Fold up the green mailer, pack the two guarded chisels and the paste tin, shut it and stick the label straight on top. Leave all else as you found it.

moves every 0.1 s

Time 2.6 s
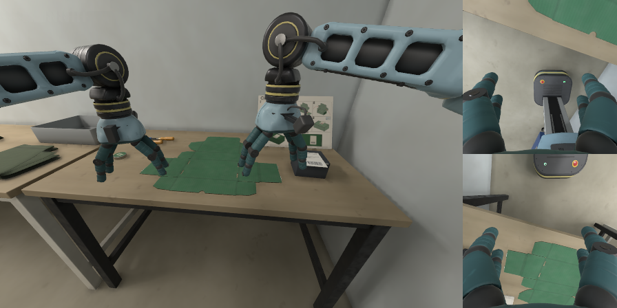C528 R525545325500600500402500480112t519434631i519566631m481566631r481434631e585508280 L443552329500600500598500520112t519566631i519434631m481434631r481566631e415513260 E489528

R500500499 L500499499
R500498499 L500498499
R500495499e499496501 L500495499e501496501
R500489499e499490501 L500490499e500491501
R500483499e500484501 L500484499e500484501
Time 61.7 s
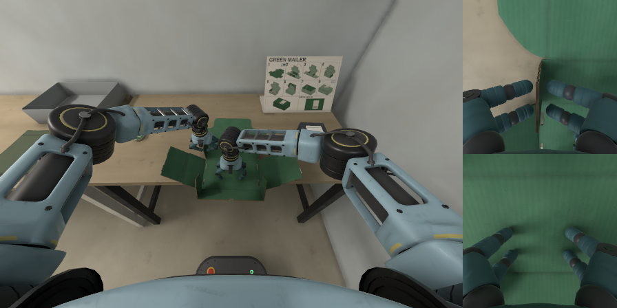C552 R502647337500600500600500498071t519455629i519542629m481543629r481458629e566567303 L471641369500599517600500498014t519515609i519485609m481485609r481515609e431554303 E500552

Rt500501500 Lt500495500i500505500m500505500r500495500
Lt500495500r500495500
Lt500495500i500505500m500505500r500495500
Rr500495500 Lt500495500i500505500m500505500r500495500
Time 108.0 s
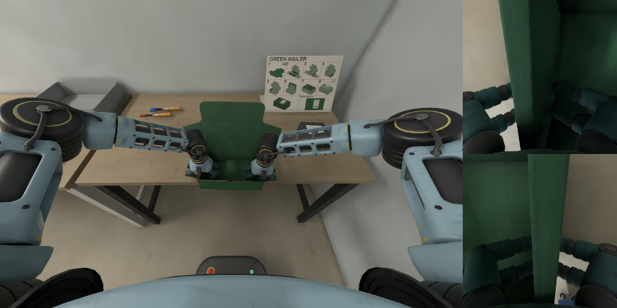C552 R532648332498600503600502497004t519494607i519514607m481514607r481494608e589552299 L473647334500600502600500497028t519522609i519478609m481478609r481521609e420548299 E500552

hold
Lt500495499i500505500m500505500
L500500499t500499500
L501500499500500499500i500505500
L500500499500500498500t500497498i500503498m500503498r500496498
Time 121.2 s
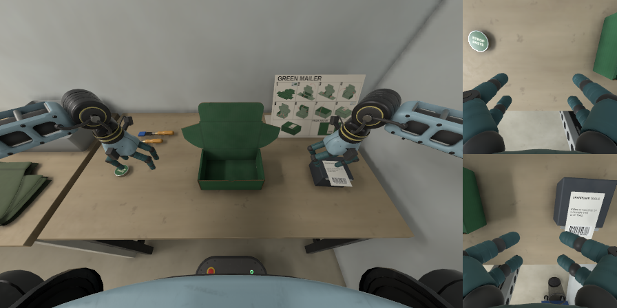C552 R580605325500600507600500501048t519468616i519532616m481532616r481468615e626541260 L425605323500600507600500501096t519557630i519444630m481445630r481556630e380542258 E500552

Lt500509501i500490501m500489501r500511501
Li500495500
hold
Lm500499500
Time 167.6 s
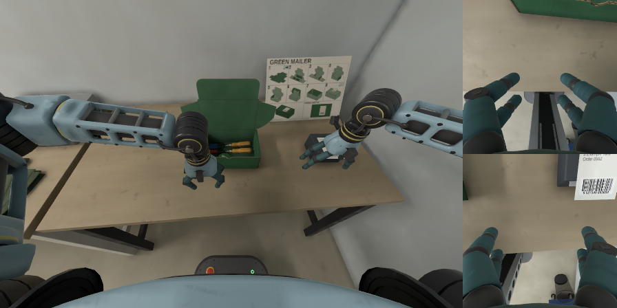C552 R580605325500600507600500501112t519434631i519566631m481566631r481434631e625541260 L482610309499600505600500508055t519536631i519464631m481464631r481536631e409539293 E500552

R496484515500503500500t500510500i500490500m500490500r500510500 L497485515500498500500t500491500i500509500m500509500r500490500
R491470528500508500500t500513500i500488500m500488500r500512500 L494471530500494500500t500488500i500512500m500512500r500488500
R480465534499517501500t500512500r500511500 L486464540500485499500t500488500i500512500m500512500r500488500
R469470531499526501500t500511499i500490499m500490499r500510499 L479467542499476499500t500498500i500505499m500505499r500495499
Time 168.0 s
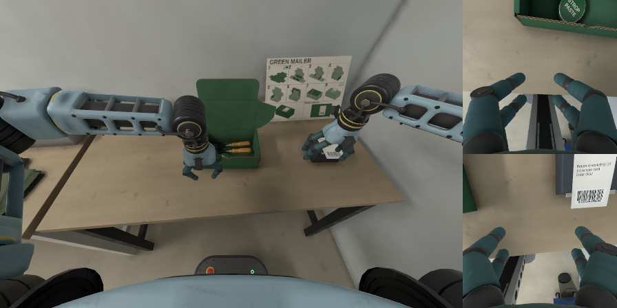C552 R578599331500600507600501493094t519446631i519556632m481556632r481444632e622537266 L480603316499600505599500514035t519525631i519474631m481474631r481526631e408537292 E500552

R462476526499532501500t500512500i500490500m500490500r500511500 L474471540499469499500t500494499i500510498m500510498r500490498
R459479522499535501500t500512500i500489500m500489500r500511500e469478535 L471474538499466499500t500499500i500503499m500503499r500497499
R459481520498536501500t500513500i500489500m500489500r500511500e467479533 L470476537499465499500t500495499i500507498m500507498r500493498
R459481519498537501500t500512500i500489500m500489500r500511500 L470476537499464499500t500499500i500500501m500500501r500499500
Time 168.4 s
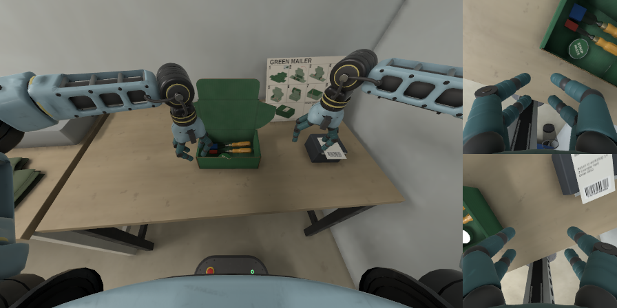C552 R566591339501600504591501458068t519460631i519544631m481544631r481456631e613530277 L472595329499600503588500548026t519522630i519480630m481480630r481520630e406535290 E500552

R459482520498537501500t500512500i500489500m500489500r500511500 L471477537499464499500t500496499i500506499m500506499r500494499
R459482520499537501500t500512500i500489500m500489500r500511500 L471477537499464499500t500501501i500497502m500497502r500503502
R461483522499536502500t500510500i500488500m500488500r500512500 L473478537500465499500m500497501
R463484524500536502500t500505500i500488500m500488500r500512500 L475479539500465499500
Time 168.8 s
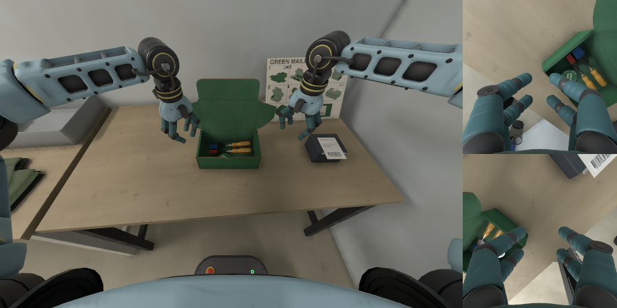C552 R553586346501600501566500425041t519475631i519532632m481532632r481469632e601525286 L463587341500600501562500578024t519521631i519480631m481480631r481519631e406533289 E500552

R467485527501534502500i500497499m500497499r500503499 L480481540501467499500
R473488530502532502500t500507499i500491498m500491498r500509498 L485484541502469499500i500499500e520493510
R479491534503529502500t500502500i500496499m500496499r500504499 L492488542504472499500r500501500
R484493538505527502500t500506498i500489497m500489497r500511497 L497491543505474500500
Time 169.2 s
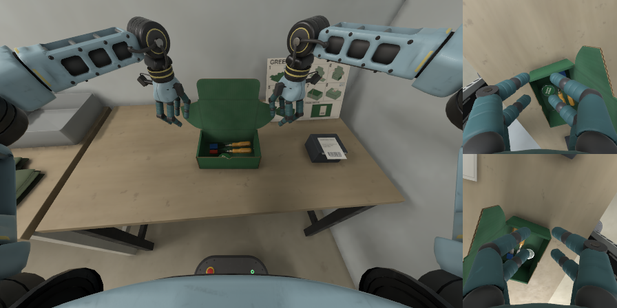C552 R544582356500600502535502406027t519480631i519523630m481523630r481477630e589524292 L457582354501600502531498595027t519522631i519478631m481479631r481521631e411531292 E500552

R488494541506525502500t500498501i500499501m500499501r500501501 L502494544506475500500
R491496544506524501500r500499501 L505496546506477500500
R494500544506519501500 L506501544506481499500
R496504540505514500500t500498500 L505505539505487500500
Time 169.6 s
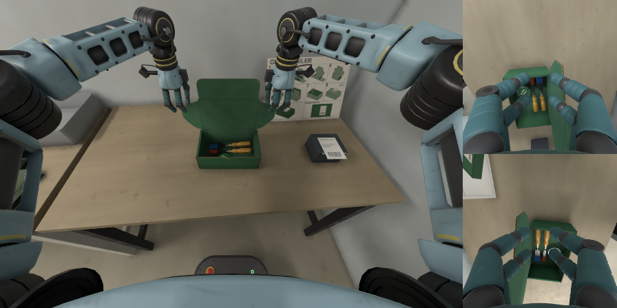C552 R540580370499600507508507401027t519479631i519521631m481522631r481479631e577527298 L458580369501600507505493600027t519522631i519478631m481479631r481522631e422532297 E500552

R498505528504508500500 L503506526504493500500
L502503514
L501501504
R500500499501500500500 L501500499501500500500
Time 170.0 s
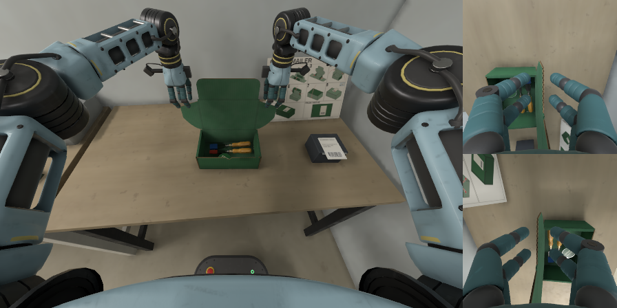C552 R539582377500600510501510400028t519478631i519522631m481522631r481478631e569530300 L458582376500600510499490600027t519522631i519478631m481479631r481522631e429534299 E500552

hold
hold
hold
hold
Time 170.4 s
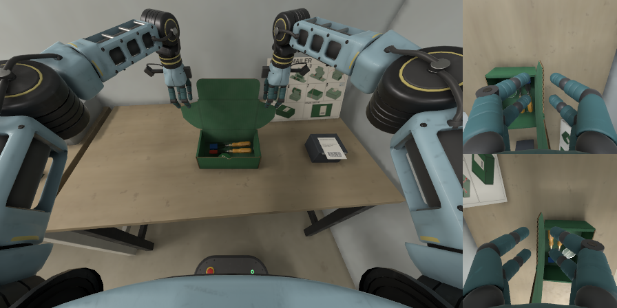C552 R539582377500599510501510401028t519478631i519522631m481522631r481478631e569530300 L459582376500600510499490600027t519522631i519478631m481479631r481522631e429534299 E500552

R501499498
L501498498
hold
hold
hold
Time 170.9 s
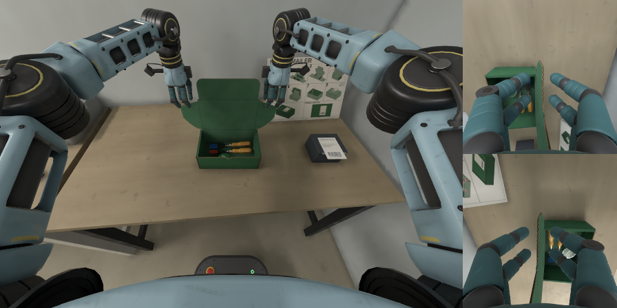C552 R539582377500599510501510401028t519478631i519522631m481522631r481478631e569530300 L459582376500600510499490600027t519522631i519478631m481479631r481522631e430534300 E500552

hold
R500508498501500500500 L500508499501500500500
R501517498502501500500 L501517500502500500500
R502524499 L501524500
R501525500502500500500 L501526501502500500500
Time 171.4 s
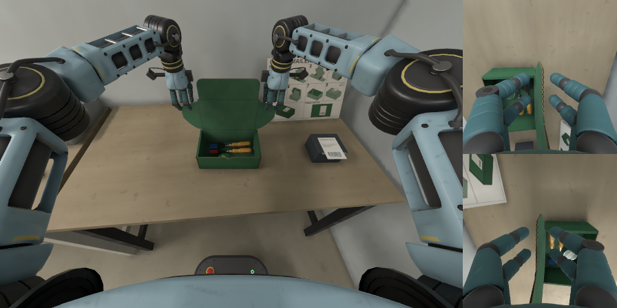C552 R539585377500599511501511401028t519478631i519522631m481522631r481478631e571531301 L459585377500599511499489599027t519522631i519478631m481479631r481522631e429535300 E500552

R501524501 L501525501
R501523501501500500500 L500522501
R500516500 L500516500
hold
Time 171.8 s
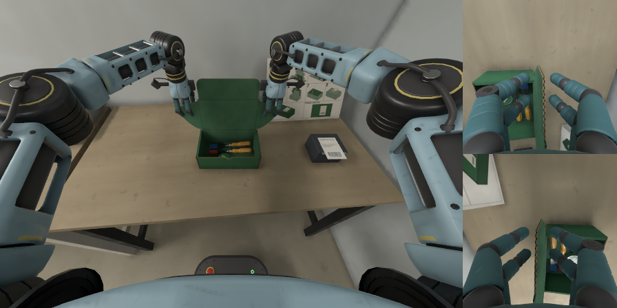C552 R540593378500599512501512401028t519478631i519522631m481522631r481478631e572534301 L459594377500599512499488599027t519522631i519478631m481479631r481522631e428539300 E500552

hold
hold
hold
Rt500505500i500494500m500494500r500505500 Lt500495500i500505500m500504500r500494500
hold
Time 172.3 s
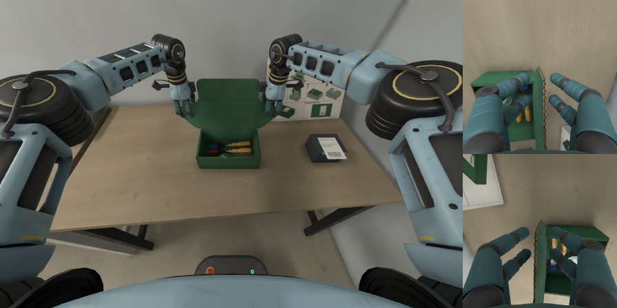C552 R540594378500599512501512401027t519479631i519521631m481521631r481479631e572535301 L459594378500599512499488599026t519521631i519479631m481479631r481521631e428539300 E500552

Rt500505500r500505500 Lt500495500i500505500m500505500r500494500
Rt500505500i500494500m500494500r500505500 Lt500495500i500505500m500504500r500494500
Rt500505500i500494500m500494500r500505500 Lt500495500i500505500m500504500r500494500
Rt500505500i500494500m500494500r500505500 Lt500495500i500505500m500504500r500494500
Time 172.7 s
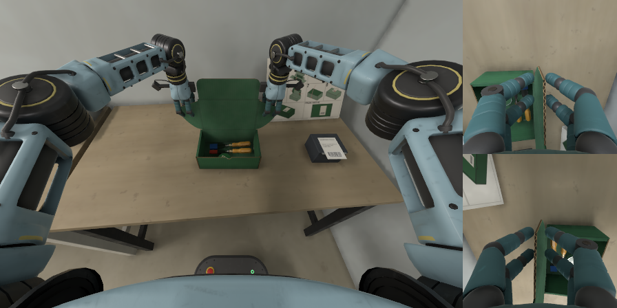C552 R540594378500599512501512401012t519485631i519514631m481514631r481485631e572535301 L459594378500599512499488599012t519514631i519485631m481484631r481514631e428539300 E500552

Rt500505500i500494500m500494500r500505500 Lt500495500i500505500m500504500r500494500
Rt500505500i500494500m500494500r500505500 Lt500495500i500505500m500504500r500494500
Rt500505500i500494500m500494500r500505500 Lt500495500i500505500m500504500r500494500
Rt500505500i500495500m500497500r500505500 Lt500495500i500505500m500504500
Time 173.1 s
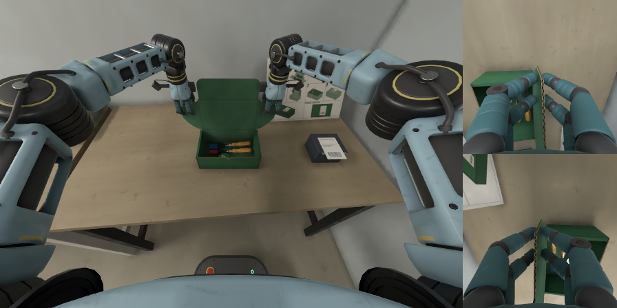C552 R540594378500599512501512401001t519491631i519508632m481508632r481491631e572535301 L459594378500599512499488599001t519508631i519490631m481489631r481508632e428539300 E500552

Rt500500499i500499499m500500499r500505500 Lt500499500i500501500m500500501r500498499
Rt500504498i500493497m500492497r500505498 Lt500495497i500509496m500507497r500490495
Rt500509495i500485492m500484492r500512493 Lt500490495i500517491m500514493r500483491
Rt500514493i500478488m500477488r500518489 Lt500487492i500522487m500519489r500478487
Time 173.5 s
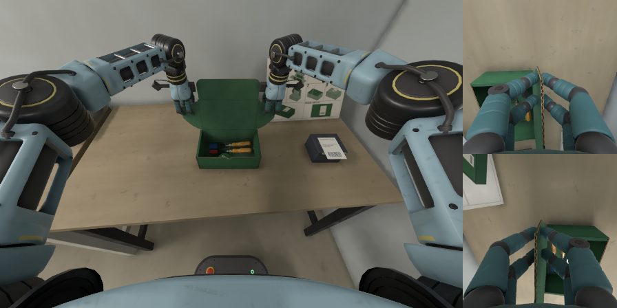C552 R540594378500599512501512401000t519492631i519507631m481508632r481493631e572535301 L459594378500599512499488599000t519506631i519492631m481491630r481506631e428539300 E500552

Rt500514493r500519489 Lt500488493i500521488m500518490r500480488
Lt500488494m500517491
Li500520489
hold
hold
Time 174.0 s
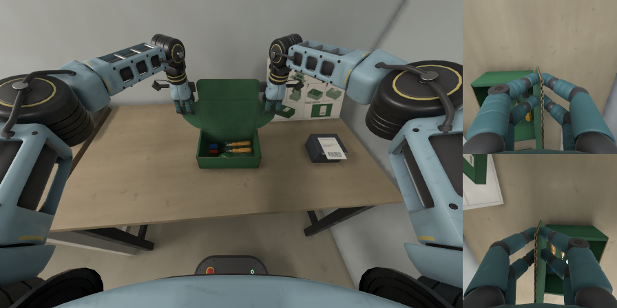C552 R540594378500599512501512401000t519492630i519506631m481507631r481493631e572535301 L459594378500599512499488599000t519506630i519492631m481492630r481505631e428539300 E500552

R500499494499510500500e495497500 L501499494499490500500
R499499490497520501500 L502499490497480500500
R498499486496529501500 L503499486496472499500
R497499485495532502500 L504499485495469499500
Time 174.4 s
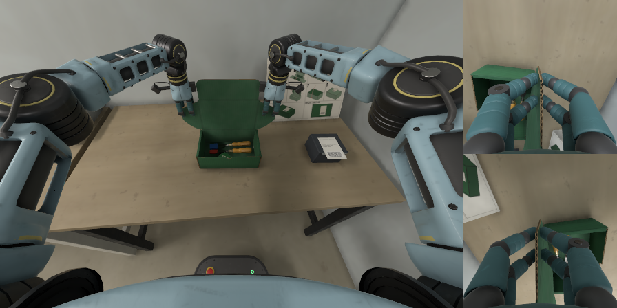C552 R539594376502600509480509402000t519492631i519506631m481507631r481493631e572533301 L459595375498600509478491597000t519506630i519492631m481491630r481505631e428538300 E500552

R496499485495533502500 L505499485495467498500
R494499485496533503500 L506499485495467497500
R493500485496533504500 L508499485496467496500
R492500485497533505500 L509499485497467495500
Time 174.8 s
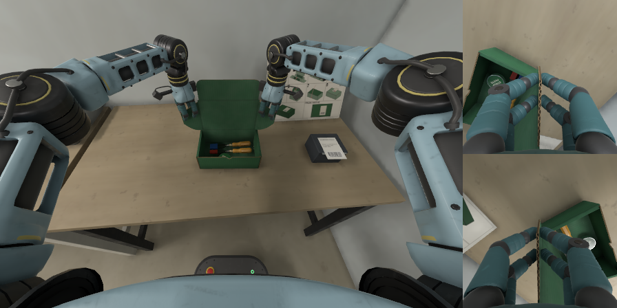C552 R538594371501600504446504416000t519492630i519506631m481506631r481493631e572532300 L461595371499600504445496583000t519506630i519493631m481491630r481505630e427538300 E500552

R491500486497533505500 L509499486497467495500
R491500487497533505500 L510500487497467494500
R490500488497533506500 L511500488497467494500
R490500490496533507500 L512499490496467493500
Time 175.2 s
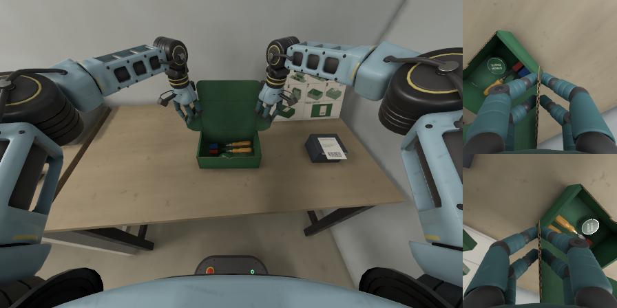C552 R535595368497600502420498440000t519492630i519506631m481506631r481492631e574531300 L464595367504600501419502558000t519506630i519492631m481491630r481505631e425538299 E500552

R489500491496533508500 L513499491496467493500
R489500492497533508500 L513499492497467492500e497498499
R488500491499532510500 L513500492499468490500
R488501490502531511500 L512501491502469489500
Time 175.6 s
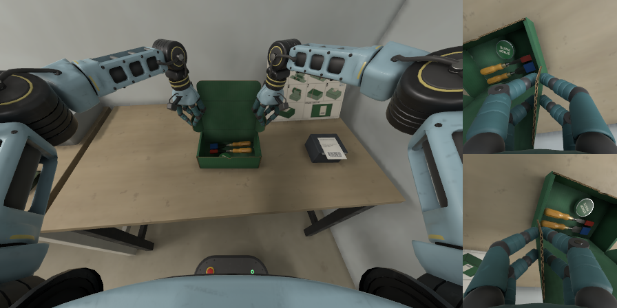C552 R531595366488599502404489473000t519493630i519506631m481506631r481492631e576530299 L468595365512599502404511525000t519506630i519492631m481491630r481505630e423537298 E500552

R488502489505531512500e522489490 L512502490505470488500
R489504489507529513500e525488488 L511503489507471487500
R492507486512521516500e534488483 L508506486512479484500
R496511483518511518500e544493478 L504510482518489482500
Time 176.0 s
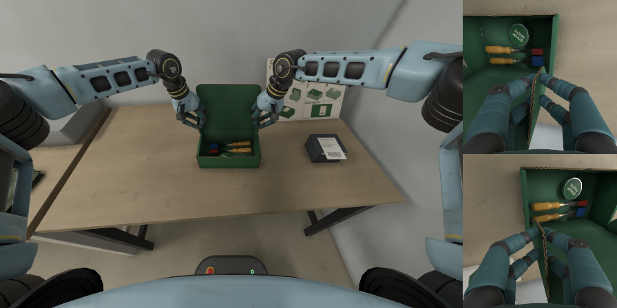C552 R528597363476596516403476500000t519493630i519506631m481506631r481493630e584526295 L471597363523596516403524499000t519505630i519492631m481491630r481505630e413536294 E500552

R500515479523501518500t500511495i500479488r500520489e552504475 L501514479523499482500
R502518478526493516500e553515474 L498516478526506484500t500489495i500521488r500482491
R504521479527488512500e550526476 L497519479527511488500
R504522480527485509500e544533478 L496520480528514492500
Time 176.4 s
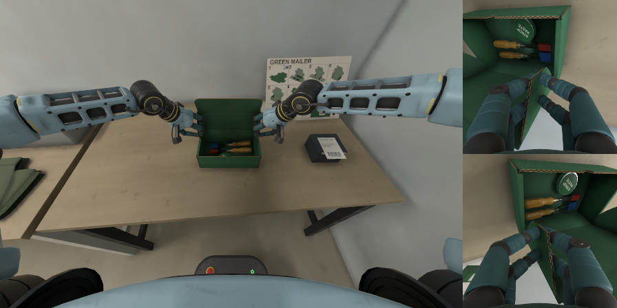C552 R529602358460583540408463486000t519494629i519507632m481507632r481494630e601528288 L470602358539583540408537513000t519505630i519491631m481490631r481504630e397540284 E500552

R504522482526484505500e538538480 L496520482527516495500t500490495m500520489r500483491
R504521485524484503500e533541481 L496519484524516497500
R503515489517488501500t500510496i500477487m500478487r500518491 L498513488516512498500
L499507493509507499500
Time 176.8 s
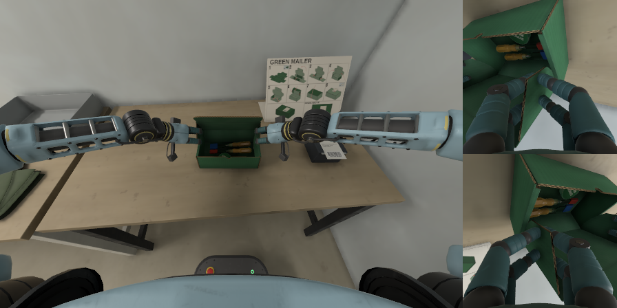C552 R529607354451570551413465464000t519495629i519508632m481507632r481493630e612539281 L469607353548570553413534535000t519503629i519489632m481490631r481505630e389546276 E500552

L500503496t500492496i500524486
hold
Lt500493497i500525486
Rt500508497i500475485
Rt500492501i500503500m500503500r500497500
